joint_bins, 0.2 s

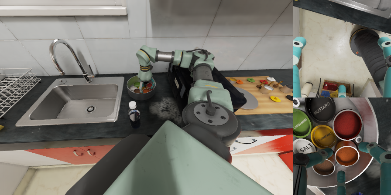R joints 77 72 -78 104 -130 109 11, 435 -441 72, 0 0 -100, -97 26 0, 62, tips 0 -29 147, 42 20 148, -37 19 147. L joints 135 23 -113 63 -102 135 -103, 521 191 436, 0 0 -100, 0 -100 0, 142, tips 0 82 147, 71 -41 147, -71 -41 147. Torso joints 354. Base. Head -48 48. Camera 79 -61 547, 45 -50 -75, -74 -67 0

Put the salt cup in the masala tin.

145 126 130 141 125 152 131 109 128 128 128 124 129 127 128 129 128 128 128 128 128 128 128 128 255 128 128 128 128 128 128 128 128 128 128 128 128 128 128 128
